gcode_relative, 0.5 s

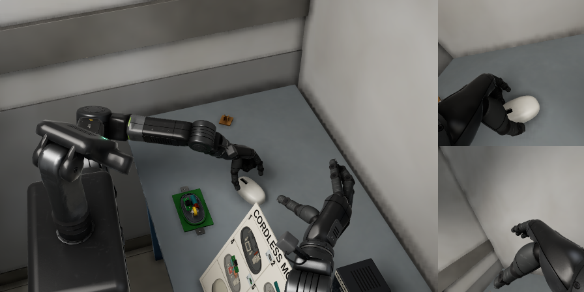R 439 -34 507, -5 98 -20, 90 14 42, 96, tips 15 -12 123, 21 106 124, 4 106 125, -13 107 122, -28 104 102. L 458 374 57, 15 -33 -93, -91 -42 0, 51, tips 15 -2 124, 15 -92 126, 6 -44 74, -10 -40 66, -22 -39 60. Base. Camera 114 -647 1300, 17 68 -72, 97 -24 0

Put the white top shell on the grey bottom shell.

T1 G91 G1 X-0.1 Y-0.1 Z0.0
T2 G91 G1 X1.4 Y-3.1 Z-25.1 A0.0 B0.0 C0.0 S50.5
